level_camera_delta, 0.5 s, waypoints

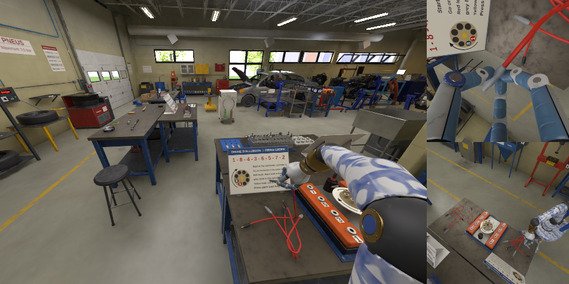R 307 459 492, -27 87 42, -22 37 -90, 6, tips 0 -14 146, 7 8 144, -4 8 143. Base. Camera 753, 0 46 89, 100 0 0

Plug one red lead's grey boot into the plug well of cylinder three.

R521393519526500494494t500517491i486489489m512488490 B500500500
